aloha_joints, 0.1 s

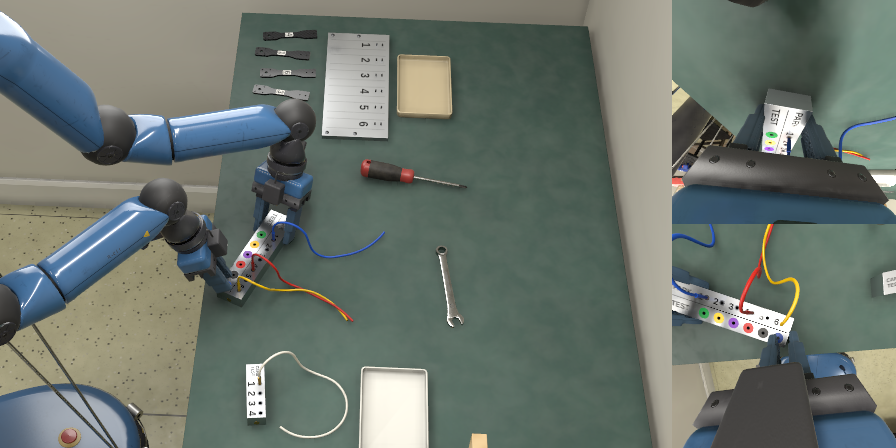R joints -55 23 72 -14 -79 43, 436 206 58, 34 8 -94, 23 -97 0, 16. L joints 27 23 64 16 -102 -132, 491 361 18, -10 -35 -93, 96 -26 0, 50. Torso joints 735. Camera 815 -863 1610, -11 62 -78, 98 19 2
[0.478, 0.394, 1.124, 0.276, -1.772, -2.295, 0.53, -0.963, 0.393, 1.255, -0.238, -1.382, 0.750, 0.17, 0.735]

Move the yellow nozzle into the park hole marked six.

[0.476, 0.397, 1.097, 0.275, -1.747, -2.298, 0.42, -0.980, 0.381, 1.301, -0.241, -1.423, 0.758, 0.17, 0.734]
